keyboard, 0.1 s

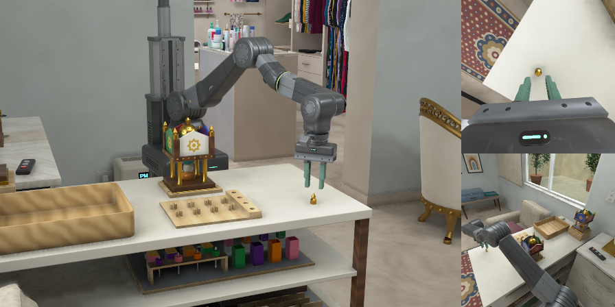R 241 504 1607, 0 100 0, -91 0 40, 30. Base. Camera 564, 0 25 97, 100 0 0

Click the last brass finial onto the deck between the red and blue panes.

> f10
